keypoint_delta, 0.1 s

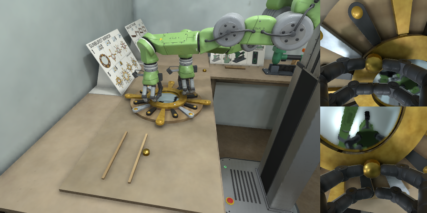R 128 447 868, 7 100 1, -14 0 99, 19, tips 18 -19 131, 18 16 131, -18 9 129, -18 -10 129. L -30 447 789, 7 100 -3, 36 0 93, 19, tips 18 17 130, 18 -18 130, -18 -6 124, -18 6 124. Base. Camera 1304, 0 52 85, 100 0 0

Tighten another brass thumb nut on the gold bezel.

R499500495484499508513500474t500504498i500492496m500499500r500501500 L497499496500500472492501515t501484492i500524487m500510496r500489496 B500500500
